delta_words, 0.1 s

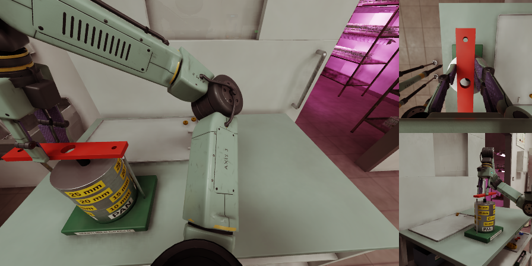R -300 200 201, -23 97 -2, -5 1 100, 37. Base. Head -3 40. Camera 487, 0 64 77, 100 0 0

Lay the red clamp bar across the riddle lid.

R right 1 down 2 away 7 tipaway 0 close 37 B500500500 E499500
